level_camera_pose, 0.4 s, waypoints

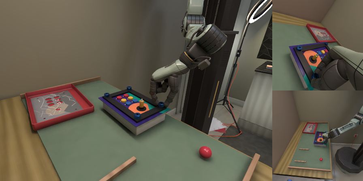R 103 271 506, 0 100 -1, -94 0 33, 6, tips 20 38 149, 21 73 150, 9 54 75, -13 52 67. Base. Camera 1166, 1 41 91, 100 -3 0
R526568377500600499406500533006t500500500i500500500m500500500r500500500 B500500500

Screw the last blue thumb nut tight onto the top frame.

R526568377500600500434500575000t501512497i502489496r500499500
